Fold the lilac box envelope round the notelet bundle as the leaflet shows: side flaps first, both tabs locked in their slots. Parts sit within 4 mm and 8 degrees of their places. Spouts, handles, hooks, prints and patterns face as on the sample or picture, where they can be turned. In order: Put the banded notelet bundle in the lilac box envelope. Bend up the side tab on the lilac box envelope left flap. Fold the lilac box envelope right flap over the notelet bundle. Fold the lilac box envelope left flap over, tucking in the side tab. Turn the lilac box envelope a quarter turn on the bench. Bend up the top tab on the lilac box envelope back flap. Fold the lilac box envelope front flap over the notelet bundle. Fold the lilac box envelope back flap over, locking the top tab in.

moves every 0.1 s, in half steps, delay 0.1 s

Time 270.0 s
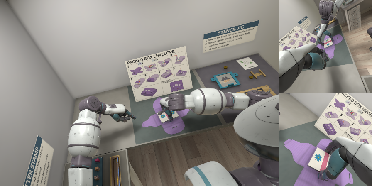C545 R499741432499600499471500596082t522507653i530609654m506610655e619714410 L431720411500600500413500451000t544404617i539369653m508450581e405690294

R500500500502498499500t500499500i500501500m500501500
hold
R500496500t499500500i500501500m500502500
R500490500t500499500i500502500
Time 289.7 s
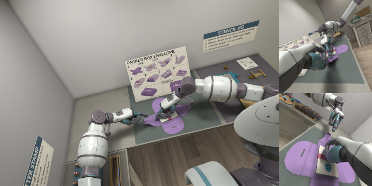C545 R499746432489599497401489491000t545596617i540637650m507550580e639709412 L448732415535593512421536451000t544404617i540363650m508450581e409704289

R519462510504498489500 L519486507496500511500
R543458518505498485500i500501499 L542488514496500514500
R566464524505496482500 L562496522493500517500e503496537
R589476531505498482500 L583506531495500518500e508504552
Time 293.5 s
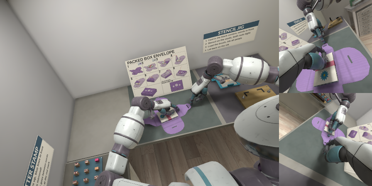C545 R557736451520598507403520489000t545596617i540635650m507550580e672690409 L498747433512599505415512449000t544404617i540364650m508450581e423716319

R494474500
R510484505498500507500i501506497
R525500510496500511500
R532534512495500515500i500503499e540516473
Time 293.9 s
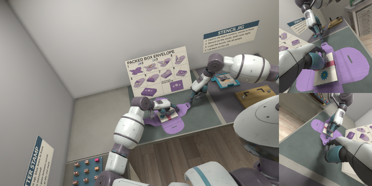C545 R557732452517598506402518489000t545596617i541639648m507550580e672689409 L498747433512599505415513449000t544404617i540363650m508450581e423716319

R525556510493500517500i499497501
R510556505493500517500i499496502
R497536500493500517500i499496502
R489522496495500518500i500498501
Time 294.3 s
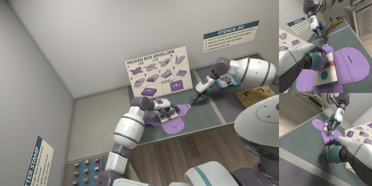C545 R561741453506600502401507488000t545596617i540638649m507550580e679694404 L498747433512599505415512449000t544404617i540364650m508450581e423716319

R486516496495500518500
R490512498495500518500
R493508498493500519500
R496502498491500524500
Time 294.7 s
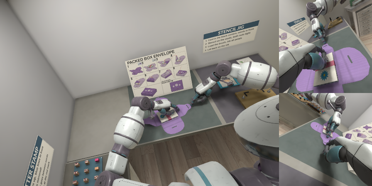C545 R558744452494600498401494488000t545596617i540635650m507550580e680698401 L498747433512599505415513449000t544404617i540364650m508450581e423716319

R493494498491500526500
R486486496490500528500i501504498 Li500505501
R478482493490500528500i501505498e504522486
R467482489491500526500i501506498
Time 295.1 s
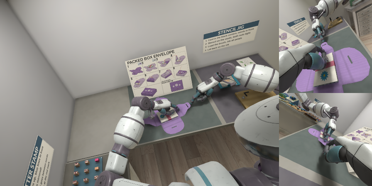C545 R556742451476597492404475489000t545596617i540632651m507550580e683704397 L498747433512599505415512449000t544404617i540365650m508450581e423716319

R464484489493500522500i501505498
R465486488493500517500i500503499 Li500505502
R471488491
R481492493498500504500i500501500
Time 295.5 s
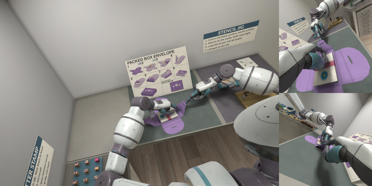C545 R548738449463592487408461491000t545596617i541638649m507550580e681708395 L498747433512599505415512449000t544404617i540364649m508450581e423716319

R490496498
Ri500499500 Li500505502
Ri500499500
Ri500498501
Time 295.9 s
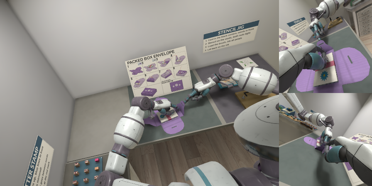C545 R546737448462591487409461491000t545596617i540638649m507550580e680709395 L498747433512599505415512449000t544404617i540364649m508450581e423716319

R500502500
Li500504502
hold
hold
R508496501500502500500
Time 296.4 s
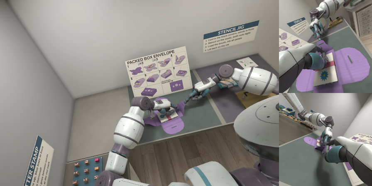C545 R547738448462591487409460491000t545596617i540636650m507550580e680709395 L498747433512599505415512449000t544404617i540364650m508450581e423716319

R518490503502502499500
R528482507503502492500 L499506498
R531480510505500488500
R522488510504500489500 L499502498i499504501
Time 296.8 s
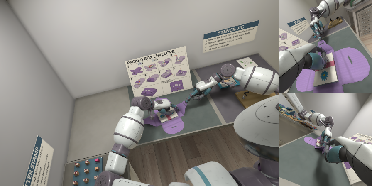C545 R550736449463592488408462492000t545596617i540636650m507550580e682707395 L498747433512599505415513449000t544404617i540364650m508450581e423716319

R512500505502500493500 L499498498
R511510504500500494500e507490502 L500488500
R515512505502500496500e508490501 L496478498
R519516507503500495500 L483466493498500504500i500501501
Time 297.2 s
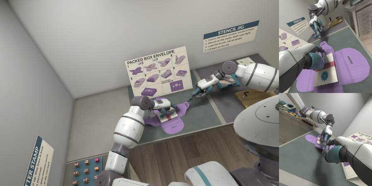C545 R554735450469595490406468491000t545596617i540636650m507550580e684704396 L498746433511599504415511449000t544404617i540366650m508450581e423715319

R519518507502500493500 L465462488497500505500i501497499
R515520505 L439468482497502508500
R508522503500500500500 L417482472495502510500
R503528500498500504500 L407492470495500510500e465462457
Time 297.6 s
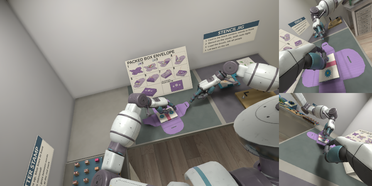C545 R557738451473596491405472491000t545596617i540636650m507550580e685703395 L491739430507600503414507449000t544404617i540365650m508450581e419711318

R496528498498500507500 L414500472497500508500i500499500e469466458
R492528497498500507500 L439512482
R492524497498500507500 L467524489
R494518500497500505500 L489524496
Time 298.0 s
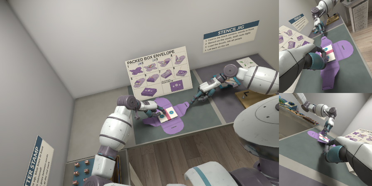C545 R557744451469595490406468491000t545596617i540636650m507550580e685707393 L474739425502600501414502449000t544404617i540364650m508450581e414705310

R496514498498500504500 L497516500
R489514496500500506500 L501508502
R478520493498500507500
R469522490497500508500
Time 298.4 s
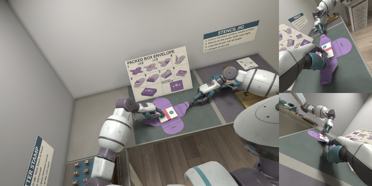C545 R555747451465593489407464491000t545596617i540636650m507550580e684710392 L473742424502600501414503450000t544404617i540363649m508450581e413706309

R465516491 Li500501500
R465506491500500503500e484506506 Li499502500
R467498489
R467492489
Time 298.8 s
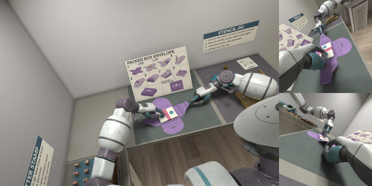C545 R549750449462592488408461492000t545596617i540636650m507550580e680713392 L473742424503600501414503450000t544404617i541363649m508450581e414706309

R465488488
R469484490 Li499502501
R475480493 Li499503501
R479474494
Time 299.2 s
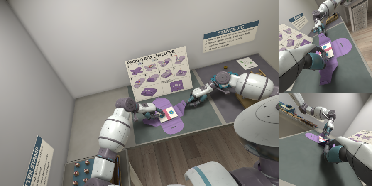C545 R542748446462592488408461492000t545596617i540636650m507550580e677713394 L473742424503600501414503450000t544404617i540363649m508450581e414706309

R478470493 Li499503502
R471470491i500501499 Li499503502
R464474489e483490517
R460482487e480492517 L500506500
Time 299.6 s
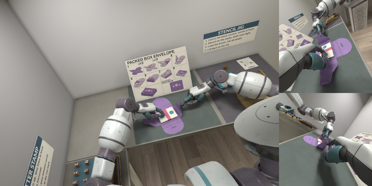C545 R537742445462592488408461492000t545596617i540635650m507550580e675712397 L473742424503600501414503450000t544404617i540364650m508450581e414706309

R461490489i500502499e478496514
R464502489 Li500503501
R469510490
R479512492502500493500i499501500
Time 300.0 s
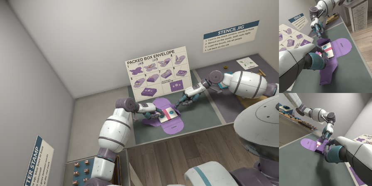C545 R530740442462592488408461492000t545596617i540636649m507550580e670711400 L473742424503600501414503450000t544404617i540364650m508450581e414705309

R486506496504500489500
R493500501504500489500
R497500500i500499501
R500502500
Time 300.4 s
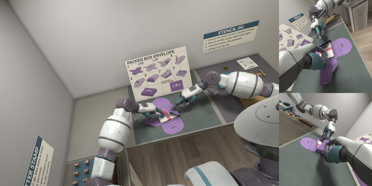C545 R527741441467594489406466491000t545596617i540638649m507550580e667710402 L473742424503600501414503450000t544404617i540364650m508450581e414705308

Ri500498501
Ri500499500
hold
Ri500498500
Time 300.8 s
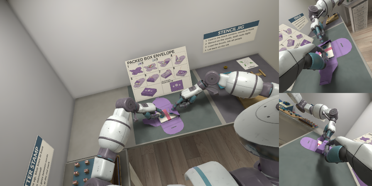C545 R527741441467594489406466491000t545596617i540637649m507550580e667710402 L473742424503600501414503449000t544404617i540364650m508450581e414705308

R497500500502500496500
R496498498504500489500
R493496498505500485500i500498501
R494498500507500483500
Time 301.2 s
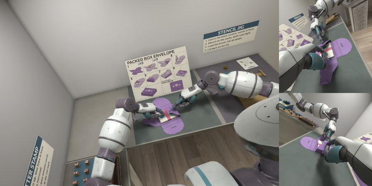C545 R526741441470595490405469491000t545596617i540636649m507550580e667709403 L473742424503600501414503449000t544404617i540364650m508450581e414705308

R494500500505500482500
R496500498505500482500
R496500498505500482500e484470522
R497500500507500483500
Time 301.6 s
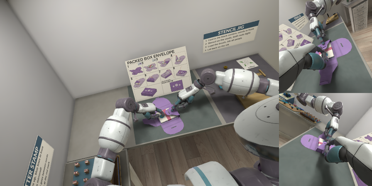C545 R526741441481598494402481490000t545596617i540636650m507550580e663704407 L473742424503600501414503449000t544404617i540364650m508450581e414705308

R496498501505500488500 L500502500
R497500500502500493500 L500496500
L500486500
L500476500
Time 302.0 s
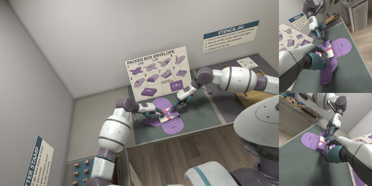C545 R525740441490599497401489490000t545596617i540635650m507550580e661700410 L473742424503600501414503449000t544404617i540364650m508450581e413705309

Ri500500501 L489466496500500500500i500500499
L468462488500500497500i500498499
L442464479500500494500
Ri500499500 L421470471503500492500i500498500
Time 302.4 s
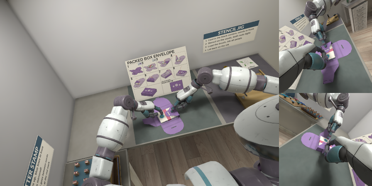C545 R526740441490599497401489490000t545596617i540637650m507550580e661700410 L471736423503600501414503450000t544404617i540366650m508450581e412703308

Ri500498500 L410480467503500492500
Ri500499500 L406488466502500490500e478470442
L408498469504500489500
Ri500499500 L410508470504500489500
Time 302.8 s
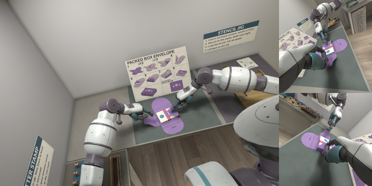C545 R525740441490599497401489490000t545596617i540636650m507550580e661700410 L454731417508600503414509450000t544404617i540364650m508450581e408698297

L422532475504500486500
L444556482504500483500
L475574493505500482500
Ri499499500 L505574503507500481500
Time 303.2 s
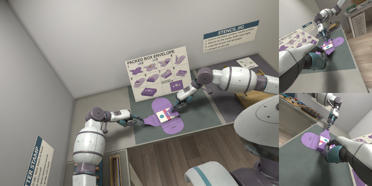C545 R526741441490599497401489490000t545596617i540637649m507550580e661700410 L439736412519598506415519450000t544404617i540364650m508450581e406697288

L521560508505500482500e516538500
L524538509505500485500
Ri500498501 L521522508505500488500
L528522507505500485500
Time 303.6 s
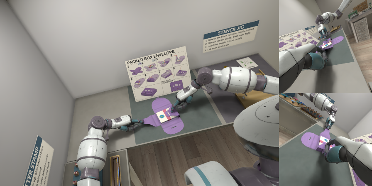C545 R526741441490599497401490490000t545596617i540637649m507550580e661700410 L441748413531595510419532451000t544404617i540364650m508450581e409705288

Ri500497501 L533518511504500486500
L537510512
L539496514
Ri499498501 L540490513
